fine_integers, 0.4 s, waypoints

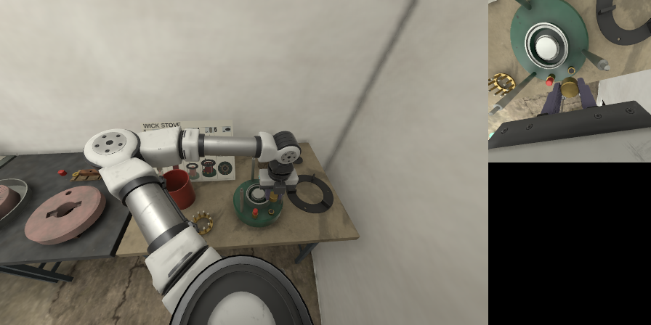R 563 -117 177, 1 0 -100, 0 -100 0, 31. Base. Camera 250 -3 667, 70 -3 -71, -4 -100 0
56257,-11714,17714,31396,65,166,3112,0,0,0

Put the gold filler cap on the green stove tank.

55669,-11961,10309,31406,-469,88,23,0,0,0
